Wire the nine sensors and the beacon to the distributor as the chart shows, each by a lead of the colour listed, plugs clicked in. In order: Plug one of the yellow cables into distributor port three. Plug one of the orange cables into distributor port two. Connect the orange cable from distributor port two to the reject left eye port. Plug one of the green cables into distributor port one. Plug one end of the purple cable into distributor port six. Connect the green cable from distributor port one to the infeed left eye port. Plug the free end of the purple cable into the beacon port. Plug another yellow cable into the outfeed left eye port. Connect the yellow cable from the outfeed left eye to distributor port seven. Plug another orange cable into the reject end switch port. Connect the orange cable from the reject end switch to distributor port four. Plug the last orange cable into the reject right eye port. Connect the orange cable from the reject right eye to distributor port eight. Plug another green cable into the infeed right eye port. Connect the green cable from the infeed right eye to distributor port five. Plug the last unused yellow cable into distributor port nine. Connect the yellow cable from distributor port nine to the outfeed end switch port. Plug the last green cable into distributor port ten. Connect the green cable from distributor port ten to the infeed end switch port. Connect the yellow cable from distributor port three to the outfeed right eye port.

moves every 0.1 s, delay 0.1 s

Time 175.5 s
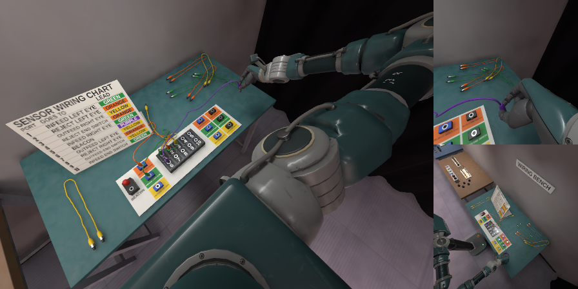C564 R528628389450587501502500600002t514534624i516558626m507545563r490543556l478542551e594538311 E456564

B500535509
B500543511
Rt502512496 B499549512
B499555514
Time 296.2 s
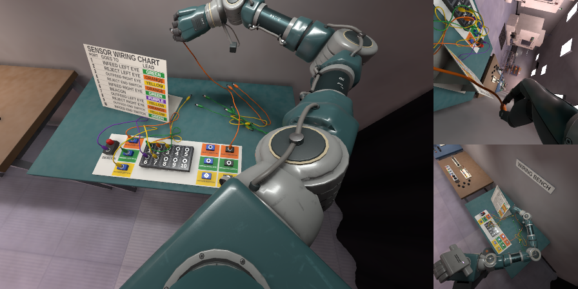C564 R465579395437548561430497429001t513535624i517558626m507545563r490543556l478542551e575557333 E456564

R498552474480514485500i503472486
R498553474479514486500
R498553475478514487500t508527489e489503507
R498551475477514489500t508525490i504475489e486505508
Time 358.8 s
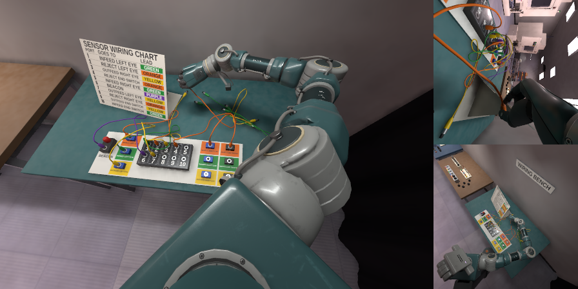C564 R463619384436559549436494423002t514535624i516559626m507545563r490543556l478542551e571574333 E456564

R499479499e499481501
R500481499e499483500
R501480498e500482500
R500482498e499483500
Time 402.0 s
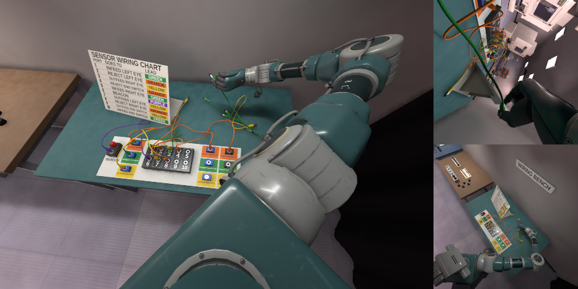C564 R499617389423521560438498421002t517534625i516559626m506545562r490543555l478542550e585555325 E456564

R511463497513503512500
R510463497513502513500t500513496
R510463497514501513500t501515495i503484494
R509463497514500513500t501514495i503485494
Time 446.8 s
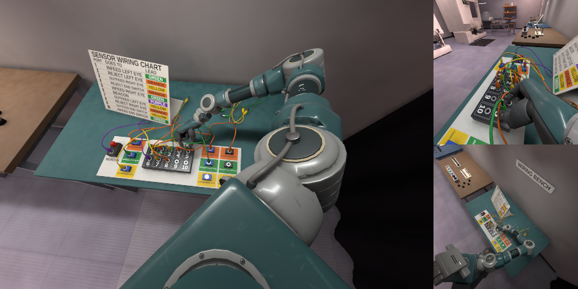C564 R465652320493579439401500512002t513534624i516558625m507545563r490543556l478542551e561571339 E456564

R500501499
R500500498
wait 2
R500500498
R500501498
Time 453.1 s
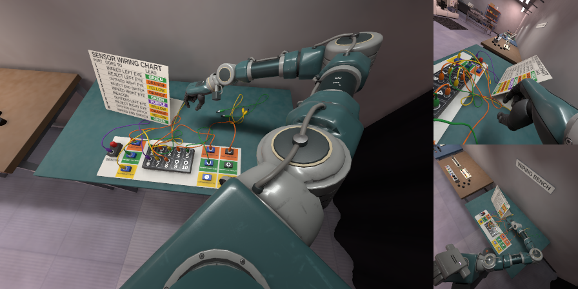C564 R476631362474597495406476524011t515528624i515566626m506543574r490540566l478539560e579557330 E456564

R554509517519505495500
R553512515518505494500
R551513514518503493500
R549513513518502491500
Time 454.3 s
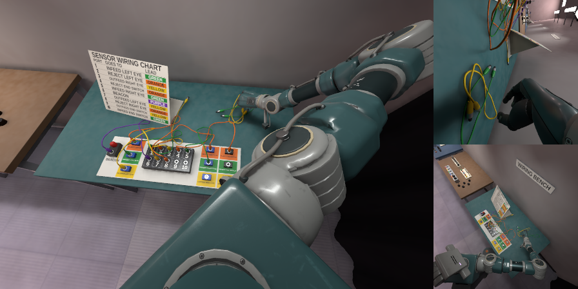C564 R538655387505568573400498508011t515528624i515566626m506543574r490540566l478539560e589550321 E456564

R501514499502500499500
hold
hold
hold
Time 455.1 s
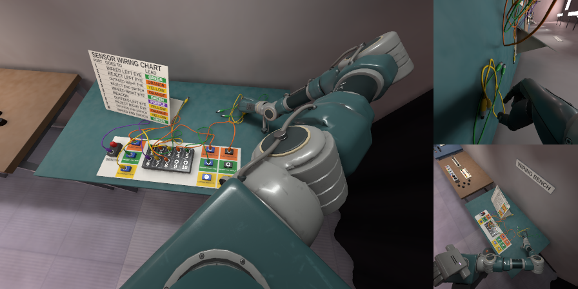C564 R539662389505565576400499508011t515528624i515566626m506543574r490540566l478539560e586556325 E456564

R498516503
R498515498500500501500
R499513493
R499509491
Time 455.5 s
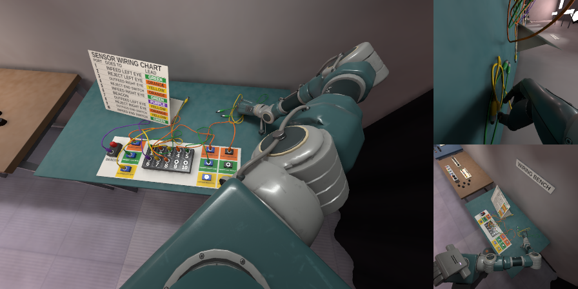C564 R538670390503565576401494509011t515528624i515566626m506543574r490540566l478539560e582563327 E456564

R500507490
R500505492
R500503495500500500500t505499501
Rt507498501
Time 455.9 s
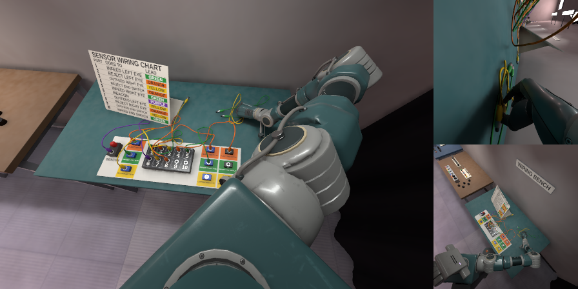C564 R538672388503565576401494509010t511529624i515566626m506543574r490540566l478539560e581564328 E456564

Rt508498501
Rt509499501
hold
Rt510499500
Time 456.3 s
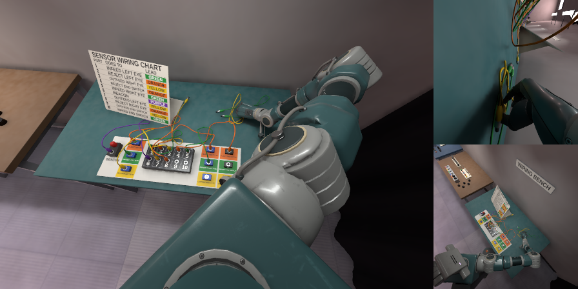C564 R538672388503565576401494509011t511529624i515566626m506543574r490540566l478539560e581564328 E456564

R500502496t510499500
Rt511498500
hold
Rt511499501
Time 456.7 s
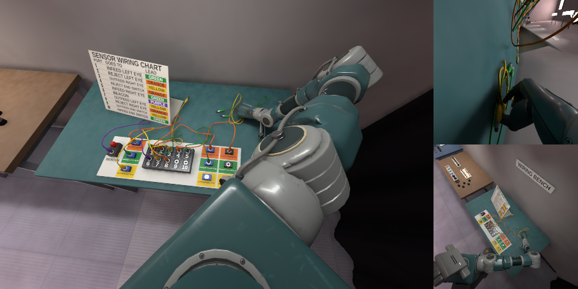C564 R538672388503565576401494509011t513528624i515566626m506543574r490540566l478539560e581564328 E456564

hold
R501503496t511499501
R502503496t512499500
R503502495t505504500i500495500
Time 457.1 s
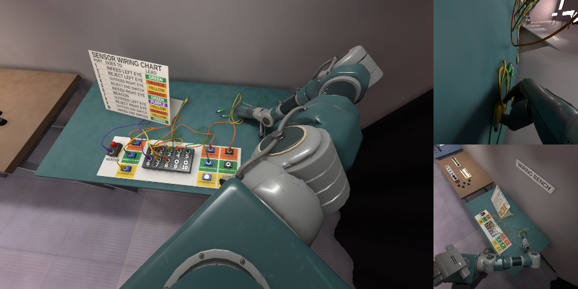C564 R538672388503565576401494508011t514528624i515566626m506543574r490540566l478539560e581564328 E456564

Rt502505500
Rt499504500i500494500
Rt500504500i500494500
R499501498t502504500i501494500
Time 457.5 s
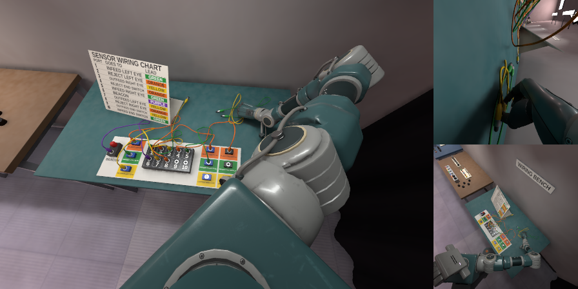C564 R539672388503565576401494509005t513532624i515561626m506543574r490540566l478539560e581564328 E456564

Rt503503499i501496498
Rt503508498i501492497m500500498r500500498l501501498
Rt504513496i502488495m500500497r500500497
Rt504513496m500500497l501500497
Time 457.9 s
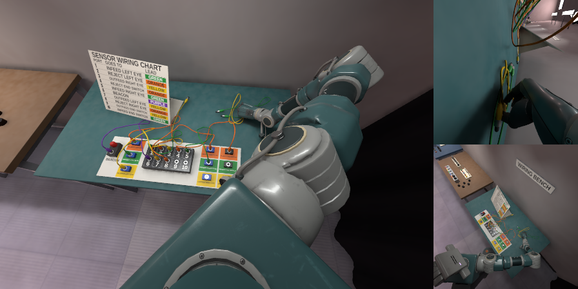C564 R539672387503565576401494509003t513533624i516559625m506543574r490540566l479539559e581564327 E456564

Rt504514496i502488496m500500497r500500497l501500497
Rt504513496m500500497r500500497
Rm500500497r500500497l500500498
Rm500500497r500500497l500500498
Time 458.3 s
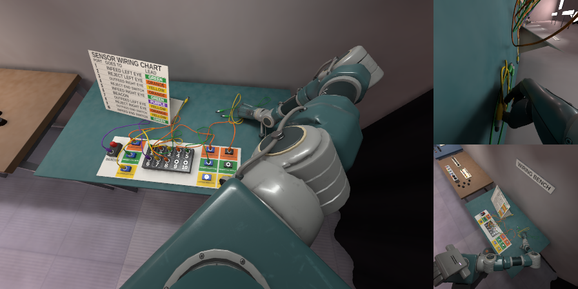C564 R539672387503565576401494509002t513534624i516558625m506544570r490540562l479539556e581564327 E456564

R499499498
R499496498m500500497r500501497l500501498
R499492498
R500487499t503509498i501491497m500500497l500501498
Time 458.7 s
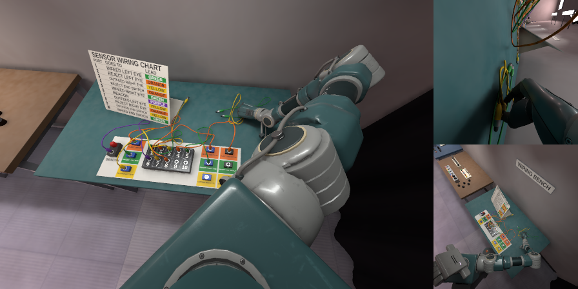C564 R539671387502565576401494509002t514534624i516558625m506544566r490541558l479540553e581564327 E456564

R500486499t502505499i500494499m500501498r499501499
Rm500501499r499502499
Rt501506498i501494498m500500501r500501500l500500501
R499499499r500500501
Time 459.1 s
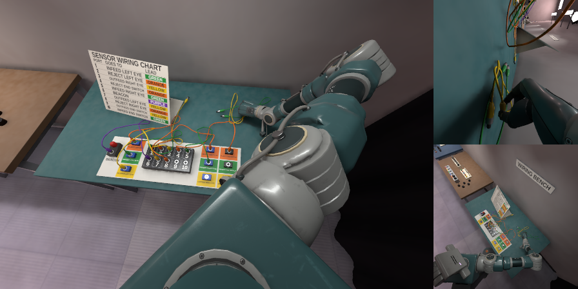C564 R539668387503565576401494509003t515533624i516559626m506545564r490542557l479541552e583560326 E456564

hold
hold
hold
hold
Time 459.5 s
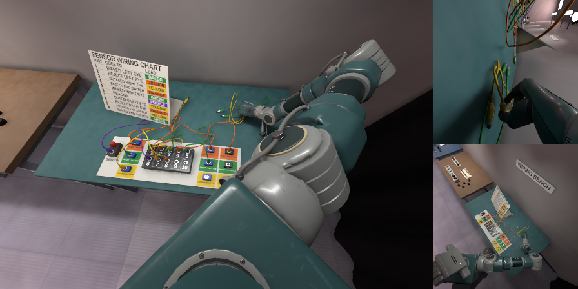C564 R539668387502565576401494509003t515533624i516559626m506544565r490542558l478541553e583560326 E456564

hold
hold
hold
hold
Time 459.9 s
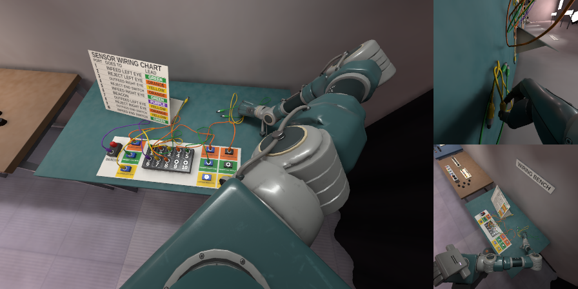C564 R539668387502565576401494509003t515533624i516559626m506544565r490542558l478541553e583560326 E456564

hold
hold
hold
hold
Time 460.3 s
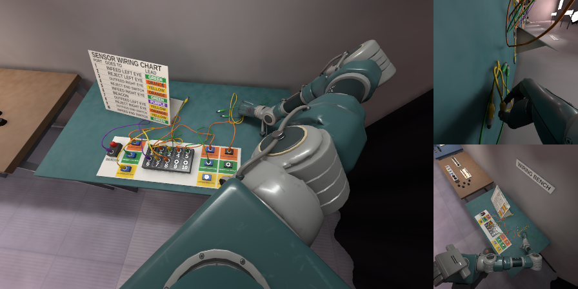C564 R539668387502565576401494509003t515533624i516559626m506544565r490542558l478541553e583560326 E456564

hold
hold
Rt500506498m500500501r500500501
hold
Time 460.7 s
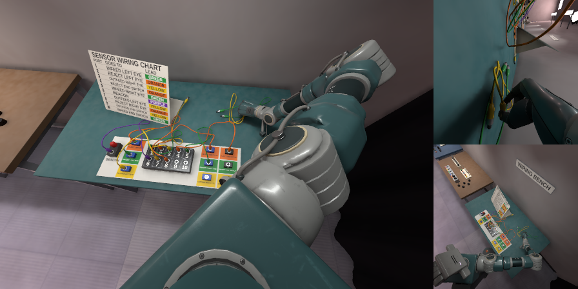C564 R539668387502565576401494509003t515533624i516559626m506544565r490542558l478541553e583560326 E456564

hold
hold
hold
hold
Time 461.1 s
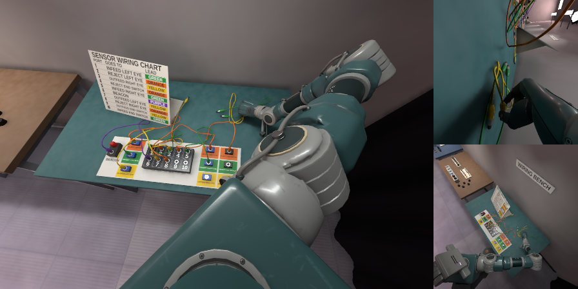C564 R539668387502565576401494509003t514533624i516559625m506544566r490542559l478541553e583560326 E456564

hold
hold
hold
R500498497t500510498i501490497r500500499
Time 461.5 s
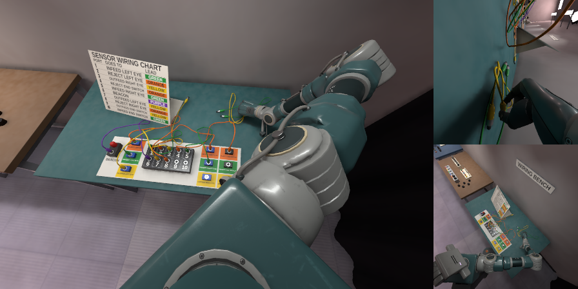C564 R539668387502565576401494509003t514533624i516559625m506544566r490542559l478541553e583560326 E456564

R502494489500501500500t501513497i502488496m500500499r500501498l500501499
R506490482500502500500m500501498
R518483486500505500500r500501498l500501499
R530478494499507500500i502487495m500501498l500500499
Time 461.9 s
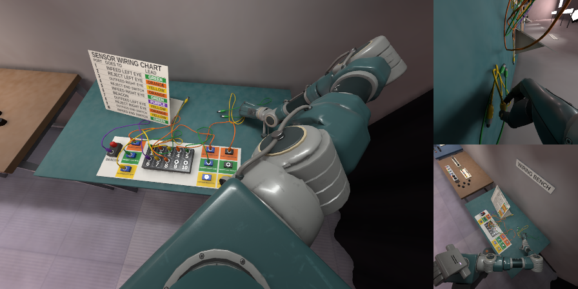C564 R541665383504565576401494511002t513534624i516559626m506545564r490542557l478542552e585558325 E456564

R537479502500507500500
R539482507501506500500
R540485510502506500500
R540487510502506500500
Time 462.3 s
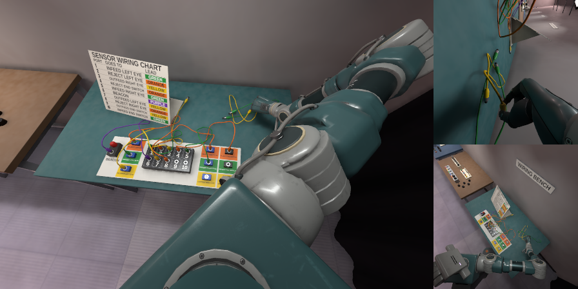C564 R557656385512565575402494521003t513534624i516558625m507545563r490543556l478541551e590549320 E456564

R540487510503506500500
R540486511504506499500
R539484510505507498500
R535480508508507497500
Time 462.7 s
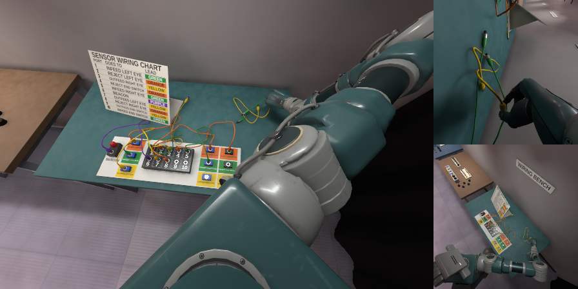C564 R576650390519561577405493530003t513534624i516558625m507545563r490543556l478541551e592544318 E456564

R527472504512504495500
R516465500515501494500
R505460496516499493500
R497458493517498492500t503515495i502486495e507485486
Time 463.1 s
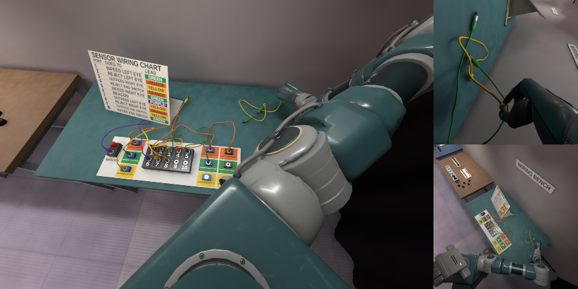C564 R586637392527544585406494533002t513534624i516557625m507545563r490543556l478541551e593539314 E456564

R494457493518497491500t504517494i503484494e507486485
R493458493518496492500t503519493i503482493
R493458494518497493500t504522491i504479491
R493458494517497493500t504524490i505477489
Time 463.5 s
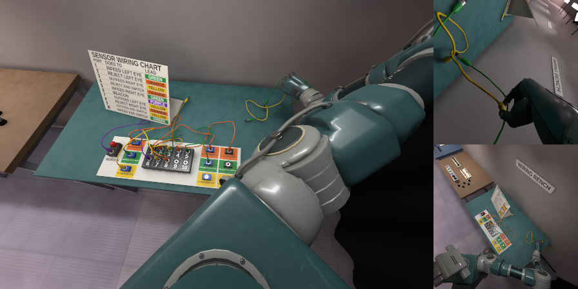C564 R584617389526517595404498527000t514536624i516556625m507545563r490543556l478541551e596531308 E456564

R493458494517497493500t504525489i505475488
R492459494517497494500
R489459496516497495500t504526489
R485459498514497496500
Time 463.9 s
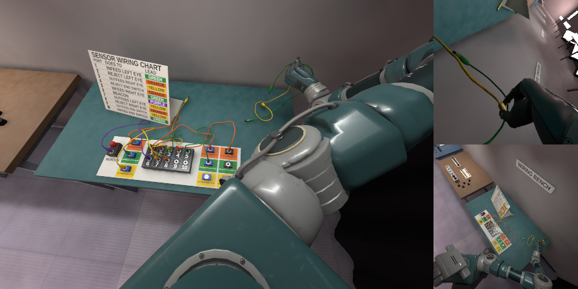C564 R581598387523491597403501523000t514536624i516556625m507545563r490543556l478541551e598525302 E456564

R481461500513496497500
R478462501511494498500
R476463502510493498500
R475464502510493499500
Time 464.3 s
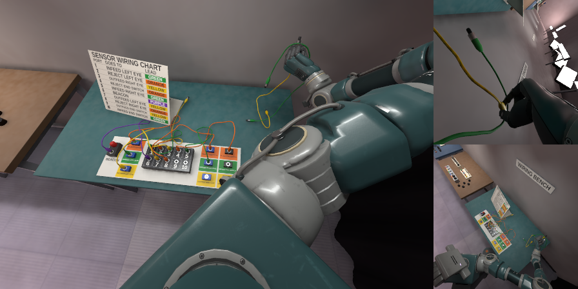C564 R572580388515473595401501516001t513535624i516557625m507545563r490543556l478541551e598520297 E456564

R475465502509492499500
R474464502509492500500
R474464502510493500500
R474464502510494501500
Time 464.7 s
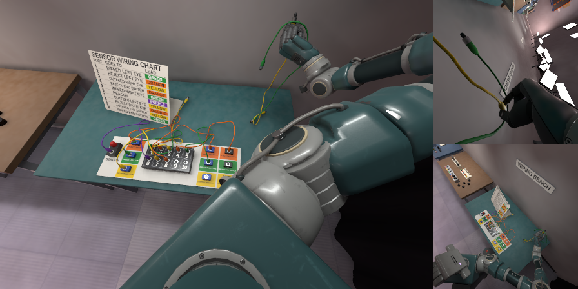C564 R561564389505459591400500506001t513535624i516557626m507545563r490543556l478541551e598517294 E456564

R474464503509495501500
R474464503508497502500
R473463502508500503500
R473463502508503503500
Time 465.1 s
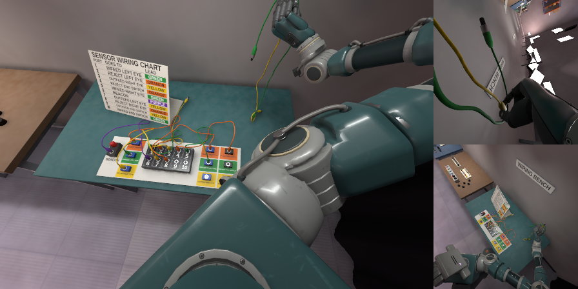C564 R550548390501448585400498500002t513535624i516557626m507545563r490543556l478541551e599517292 E456564

R474463502507506503500
R475462502506508504500
R476461501504509504500
R477460500503509503500
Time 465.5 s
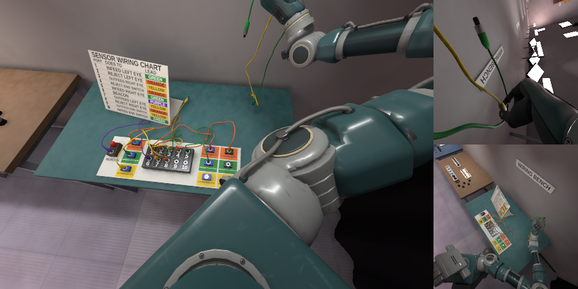C564 R539531392513440579401492510002t513535624i516557626m507545563r490543556l478541551e600519292 E456564

R479459499501507502500
R480458499500505502500
R482457498500502500500
R483458498500497498500
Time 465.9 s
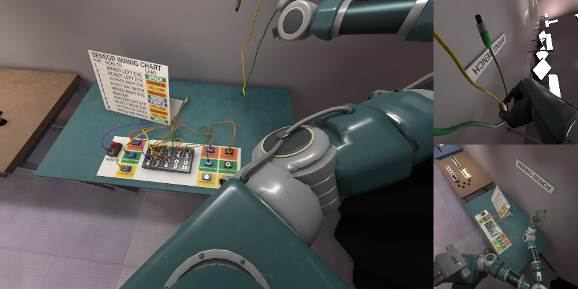C564 R531514392522440577403488519002t513535624i516557626m507545563r490543556l478541551e600519294 E456564

R484457497500490497500
R485458497500485496500
R486460497500483494500e506513499
R487462498500483494500e507521506
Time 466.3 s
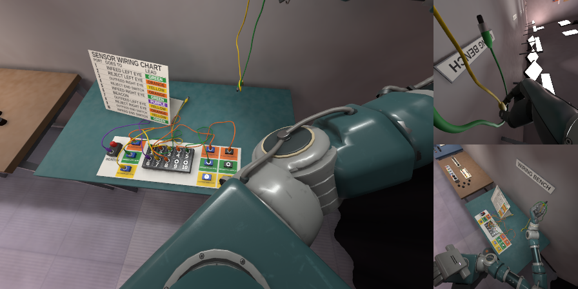C564 R523495392507439579400493504002t513535624i516557626m507545563r490543556l478541551e600517291 E456564

R489466499500484495500e503518511
R490470500501487496500e498506511
R489470499501489496500e492488507
R486469498501490497500e488474502
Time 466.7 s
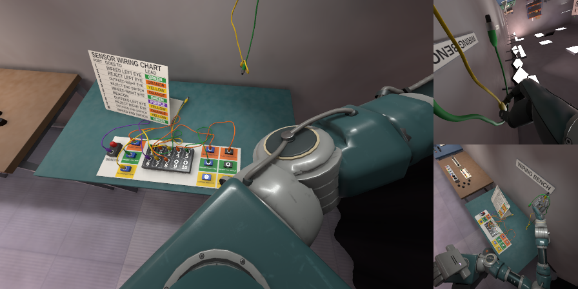C564 R518481392486439578402500482002t513535624i516557626m507545563r490543556l478541551e600523294 E456564

R486472497500493498500e487474501
R489478497500496499500
R494488498
R499496498501499500500
